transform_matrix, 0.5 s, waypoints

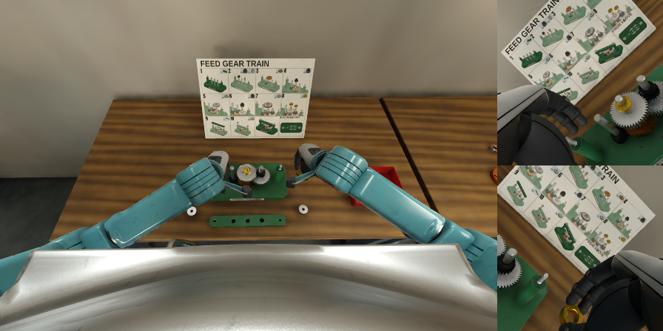R 369 -160 171, -1 0 -100, 100 -1 -1, 20, tips 15 26 124, 24 60 125, 6 62 125. L 353 69 165, 0 0 -100, -100 0 0, 62, tips 15 -9 125, 24 -85 125, 7 -85 125. Base. Camera 86 -1 697, 50 -1 -87, -1 -100 0
right matrix: 0.005 1.000 -0.006 0.369 1.000 -0.005 -0.001 -0.160 -0.001 -0.006 -1.000 0.171; gripper: 0.020; thumb: 0.015 0.026 0.124; index: 0.024 0.060 0.125; middle: 0.006 0.062 0.125
left matrix: -0.001 -1.000 0.002 0.353 -1.000 0.001 0.001 0.069 -0.001 -0.002 -1.000 0.165; gripper: 0.062; thumb: 0.015 -0.009 0.125; index: 0.024 -0.085 0.125; middle: 0.007 -0.085 0.125
base: 0.000 0.000 0.000

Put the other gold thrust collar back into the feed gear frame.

right matrix: 0.004 1.000 -0.003 0.409 1.000 -0.004 0.000 -0.052 0.000 -0.003 -1.000 0.160; gripper: 0.005; thumb: 0.017 0.041 0.120; index: 0.023 0.052 0.122; middle: 0.005 0.054 0.122
left matrix: 0.000 -1.000 -0.002 0.279 -1.000 0.000 0.004 0.106 -0.004 0.002 -1.000 0.091; thumb: 0.015 -0.008 0.125
